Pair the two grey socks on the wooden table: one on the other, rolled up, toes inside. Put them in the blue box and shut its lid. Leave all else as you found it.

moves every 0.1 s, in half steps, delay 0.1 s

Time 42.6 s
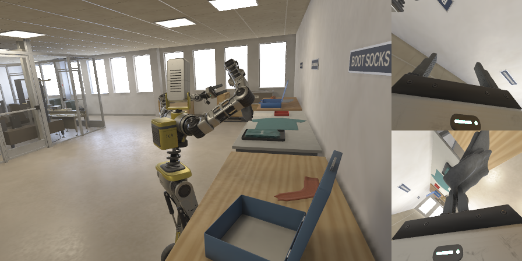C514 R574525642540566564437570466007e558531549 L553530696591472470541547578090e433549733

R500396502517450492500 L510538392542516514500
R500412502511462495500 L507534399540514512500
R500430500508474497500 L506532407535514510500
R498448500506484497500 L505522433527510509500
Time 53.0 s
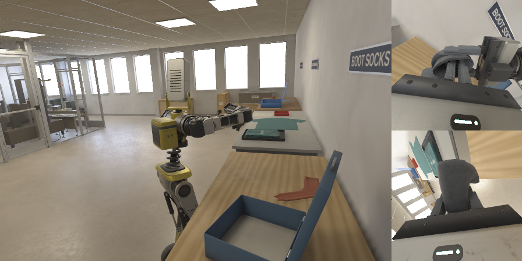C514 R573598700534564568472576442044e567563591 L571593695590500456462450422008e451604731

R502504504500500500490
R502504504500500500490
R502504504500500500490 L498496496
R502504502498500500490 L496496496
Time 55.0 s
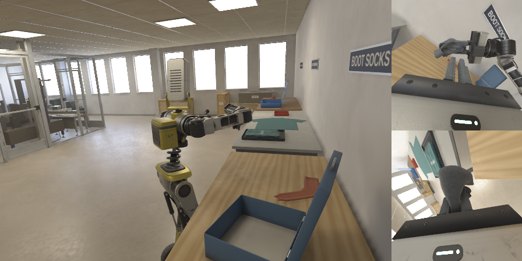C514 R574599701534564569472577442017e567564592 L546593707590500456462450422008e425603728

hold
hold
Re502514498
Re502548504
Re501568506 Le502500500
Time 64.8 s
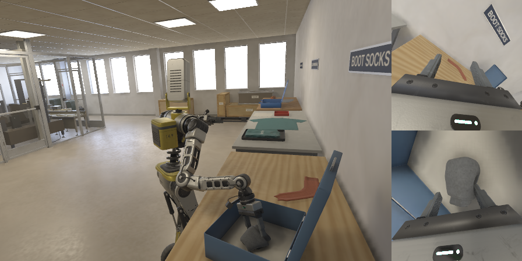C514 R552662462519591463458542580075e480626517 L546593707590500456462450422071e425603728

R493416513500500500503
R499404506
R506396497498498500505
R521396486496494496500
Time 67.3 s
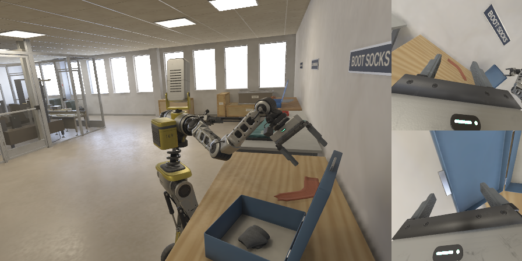C514 R590571435557571458443570542106e521581495 L546593707590500456462450422071e425603728

R534544476
R541552471
R537548472
R528538479500500500487
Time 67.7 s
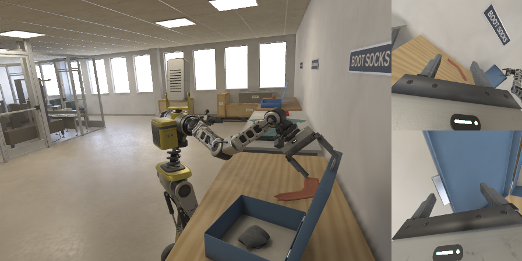C514 R597581430556571458443570542106e523581496 L546593707590500456462450422071e425603728

R515524490
R500510500498500500478
R481502512500500500500
R464506520502500504481
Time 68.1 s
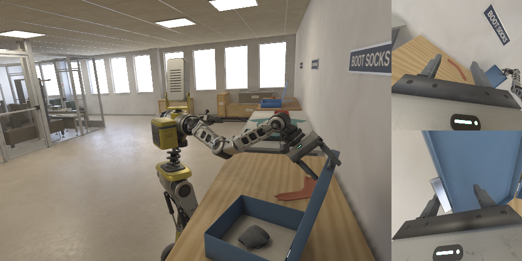C514 R600582428558569457444572541077e524580496 L546593707590500456461450422071e425603728

R458500525
R454508525505500508490
R447504532
R434508541505500506497e453536495
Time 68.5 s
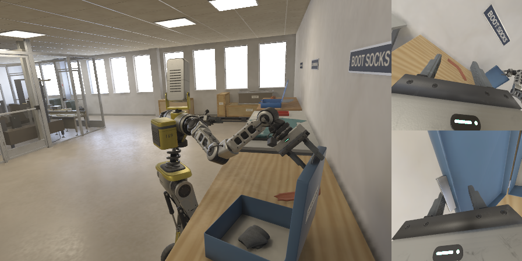C514 R591578435559569457444573540053e519586495 L546593707590500456462450422071e425603728

R423508551
R419508553
R418512555
R418514555502500504503
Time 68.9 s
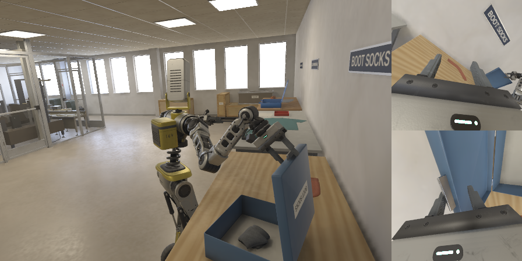C514 R575578446558570458443572541050e509595495 L546593707590500456462450422071e425603728

R420520555
R424528557e432540518
R426540554e410538522
R427546550e409538530
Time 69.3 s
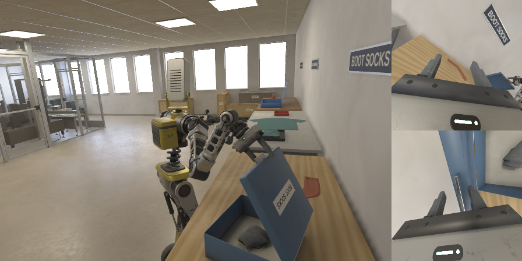C514 R558583458557571458443571541053e497605499 L546593707590500456462450422071e425603728

R431554548e410542542
R435560547502500500504e413544554
R439566545e427552564
R442570543500500500505
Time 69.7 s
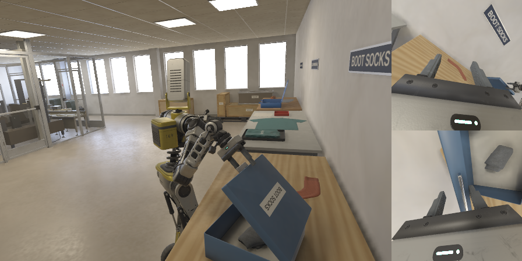C514 R544596469557571458443571542058e477614508 L546593707590500456462450422071e425603728

R450574538
R455576533500500502503
R463572528
R470564523500500500503
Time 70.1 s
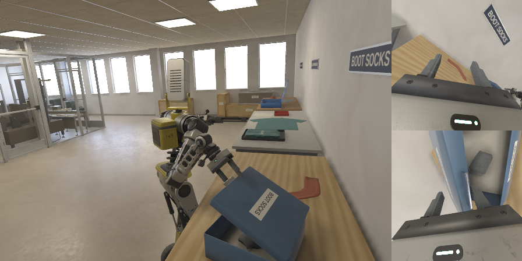C514 R533612476557571458443571542064e466627526 L546593707590500456462450422071e425603728

R476560517e488530576
R481558514e494524569
R485554510e494518559
R489546509e499514548
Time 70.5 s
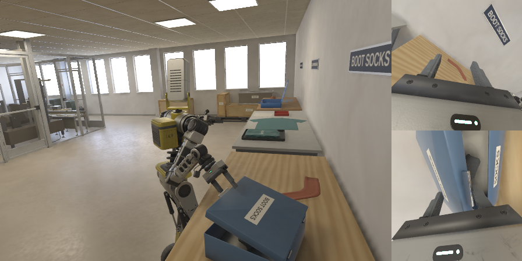C514 R528625480557571458443571542067e462633543 L546593707590500456462450422071e425603728

R492526505e519518530
R498508502502500500503e542524514
Re555526504
Re557524504
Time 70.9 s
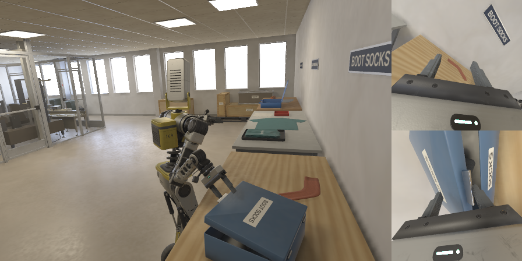C514 R527630481557571458443571542070e466638551 L546593707590500456462450422071e425603728

R500502500e551520506
R496516502e530514519
R496524502e513510527
R496516502e520510518
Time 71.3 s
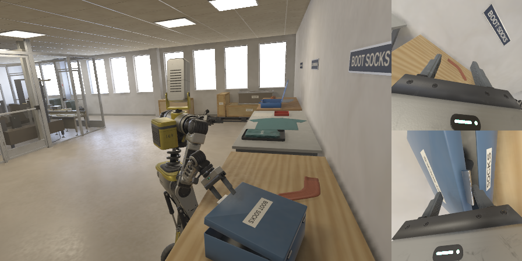C514 R526633481557571458443570542070e476642553 L546593707590500456462450422071e425603728

Re535510506
R500500500500500500509e540510502
R500510500e529508511
R498524502e513504523
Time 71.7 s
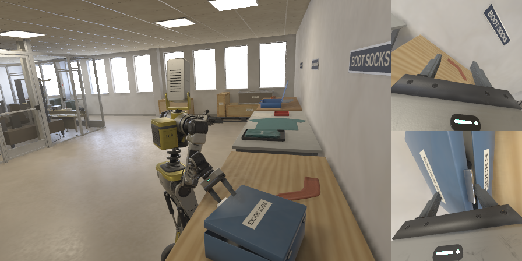C514 R526635482557571458443570542080e482644556 L546593707590500456462450422071e425603728

R498522500e516504520
Re531506509
Re542506499
R502506500500500500506e537506504
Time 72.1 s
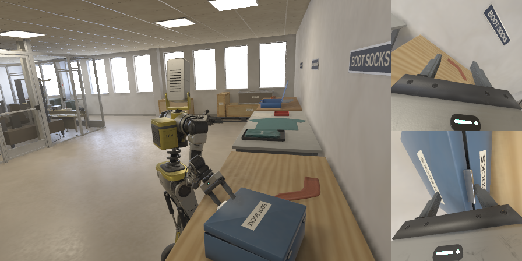C514 R526638482557571458443570542080e487645560 L546593707590500456462450422071e425603728

R502520500e518504516
R502528500e508502521
R500524500e514502519
R498516500e515502512
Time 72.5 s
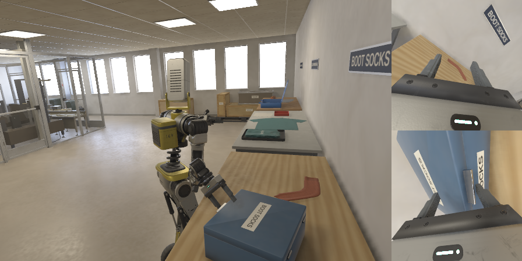C514 R526643482557571458443571542086e492646562 L546593707590500456462450422071e425603728

R500508500
hold
hold
hold
R493492507
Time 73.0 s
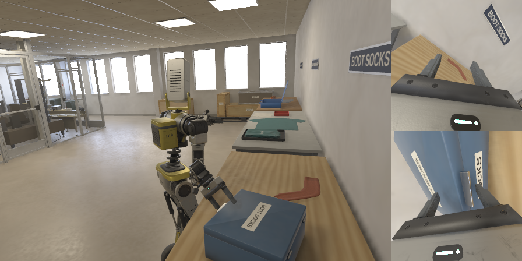C514 R526644482557571458443571542086e494646564 L546593707590500456462450422071e425603728

R483482512
R472470519e502500496
R465456526
R465442528e459496478
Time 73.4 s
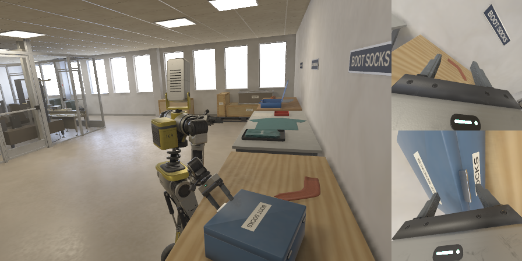C514 R522640484557571458443571542086e493646564 L546593707590500456462450422071e425603728

R466434524e434490469
R476444517e446488466
R489460509e463490472
R496480504e478494484
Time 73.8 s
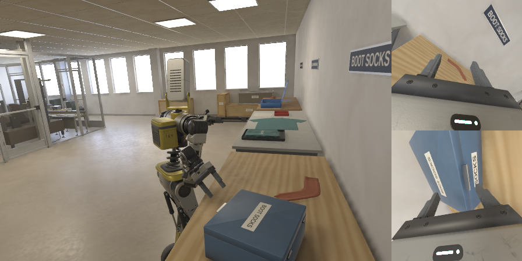C514 R515627489557571458443570542086e483645558 L546593707590500456461450422071e425603728

hold
hold
hold
hold
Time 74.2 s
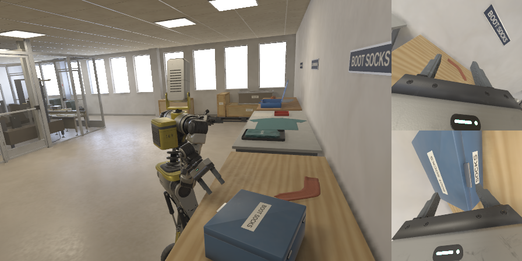C514 R515625490557571458443570542086e480644556 L546593707590500456462450422071e425603728

hold
hold
hold
hold
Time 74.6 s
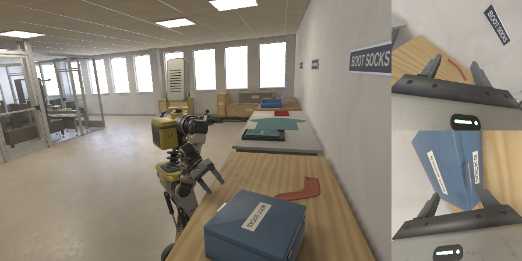C514 R515625490557571458443571542086e480644556 L546593707590500456462450422071e425603728

hold
hold
hold
hold
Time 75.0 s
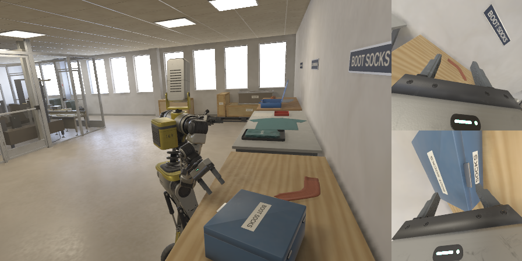C514 R515625490557571458443571542086e480644556 L546593707590500456462450422071e425603728

done
